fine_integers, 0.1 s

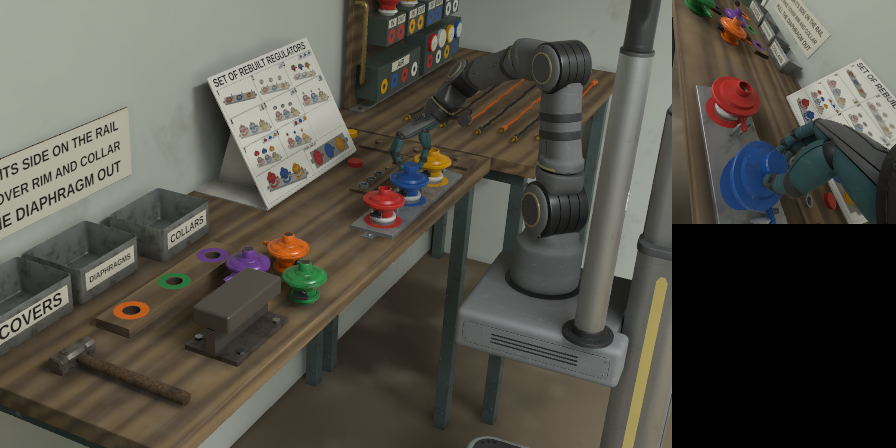R 406 -144 92, 0 0 -100, 87 49 0, 26, tips 13 18 104, 19 58 105, 5 57 105. Base. Camera -262 1677 850, 38 -82 -42, -90 -43 4
40639,-14397,9248,15858,27114,31,2614,1319,1845,10432,1948,5770,10486,544,5668,10502,0,0,0

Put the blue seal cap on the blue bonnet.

40620,-14276,9238,22615,21786,30,1122,1535,3984,9820,1805,4606,10131,538,4653,10111,0,-4,0
